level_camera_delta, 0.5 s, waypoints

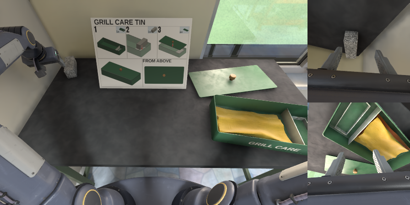R 579 352 268, -19 94 28, -82 0 -58, 60. L -453 423 543, -17 85 50, -95 0 -31, 71. Base. Head 0 52. Camera 1377, 0 78 62, 100 0 0

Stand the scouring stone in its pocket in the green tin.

R501501500500500501500 L500518584 B500500500
